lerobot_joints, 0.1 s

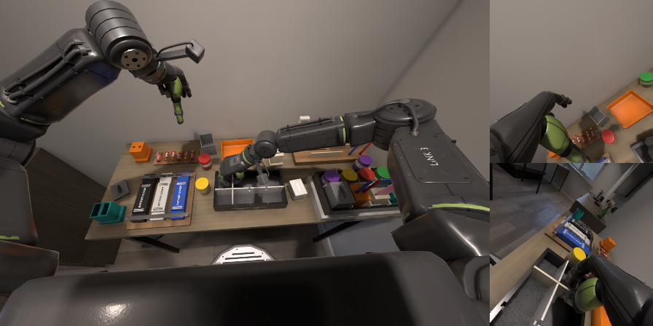R joints 84 26 -113 102 93 -28 -22, 386 28 67, -1 5 -100, 0 100 5, 10, tips 15 33 124, 24 58 125, 6 59 125, -10 42 57, -22 41 51. L joints 87 41 -66 112 61 -97 63, 502 148 326, 0 0 -100, -100 0 0, 96, tips 15 12 123, 23 -106 124, 6 -106 125, -10 -40 67, -21 -39 59. Torso joints 463. Base. Head -3 56. Camera 96 -3 620, 56 -3 -83, -6 -100 0
{"right_j1.pos": 83.8, "right_j2.pos": 26.3, "right_j3.pos": -113.2, "right_j4.pos": 101.9, "right_j5.pos": 93.3, "right_j6.pos": -27.7, "right_j7.pos": -21.5, "right_grip.pos": 11, "right_thumb_x.pos": 14.8, "right_thumb_y.pos": 33.4, "right_thumb_z.pos": 124.0, "right_index_x.pos": 23.7, "right_index_y.pos": 58.4, "right_index_z.pos": 124.9, "right_middle_x.pos": 5.8, "right_middle_y.pos": 58.8, "right_middle_z.pos": 125.2, "right_ring_x.pos": -9.8, "right_ring_y.pos": 42.5, "right_ring_z.pos": 56.7, "right_little_x.pos": -22.0, "right_little_y.pos": 41.1, "right_little_z.pos": 51.1, "left_j1.pos": 86.6, "left_j2.pos": 41.2, "left_j3.pos": -65.6, "left_j4.pos": 112.4, "left_j5.pos": 61.1, "left_j6.pos": -96.7, "left_j7.pos": 63.0, "left_grip.pos": 100, "left_thumb_x.pos": 15.1, "left_thumb_y.pos": 12.3, "left_thumb_z.pos": 123.0, "left_index_x.pos": 23.2, "left_index_y.pos": -105.6, "left_index_z.pos": 124.3, "left_middle_x.pos": 6.1, "left_middle_y.pos": -106.2, "left_middle_z.pos": 125.3, "left_ring_x.pos": -9.9, "left_ring_y.pos": -39.7, "left_ring_z.pos": 66.7, "left_little_x.pos": -21.4, "left_little_y.pos": -38.7, "left_little_z.pos": 59.5, "t1.pos": 463.0, "forward.pos": 0.0, "left.pos": 0.0, "turn_left.pos": 0.0, "pan.pos": -3.4, "tilt.pos": 55.7}

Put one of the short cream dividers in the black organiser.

{"right_j1.pos": 86.8, "right_j2.pos": 29.9, "right_j3.pos": -113.2, "right_j4.pos": 105.8, "right_j5.pos": 91.2, "right_j6.pos": -28.2, "right_j7.pos": -15.9, "right_grip.pos": 16, "right_thumb_x.pos": 14.8, "right_thumb_y.pos": 31.5, "right_thumb_z.pos": 124.2, "right_index_x.pos": 23.7, "right_index_y.pos": 61.0, "right_index_z.pos": 125.0, "right_middle_x.pos": 5.7, "right_middle_y.pos": 62.3, "right_middle_z.pos": 125.0, "right_ring_x.pos": -9.8, "right_ring_y.pos": 40.6, "right_ring_z.pos": 60.4, "right_little_x.pos": -21.4, "right_little_y.pos": 40.1, "right_little_z.pos": 55.1, "left_j1.pos": 86.6, "left_j2.pos": 41.2, "left_j3.pos": -65.6, "left_j4.pos": 112.5, "left_j5.pos": 61.1, "left_j6.pos": -96.7, "left_j7.pos": 63.0, "left_grip.pos": 100, "left_thumb_x.pos": 15.1, "left_thumb_y.pos": 12.0, "left_thumb_z.pos": 123.1, "left_index_x.pos": 22.6, "left_index_y.pos": -105.7, "left_index_z.pos": 124.2, "left_middle_x.pos": 6.2, "left_middle_y.pos": -106.2, "left_middle_z.pos": 125.3, "left_ring_x.pos": -9.8, "left_ring_y.pos": -39.7, "left_ring_z.pos": 66.9, "left_little_x.pos": -20.9, "left_little_y.pos": -39.0, "left_little_z.pos": 59.4, "t1.pos": 463.0, "forward.pos": 0.0, "left.pos": 0.0, "turn_left.pos": 0.0, "pan.pos": -3.4, "tilt.pos": 55.7}
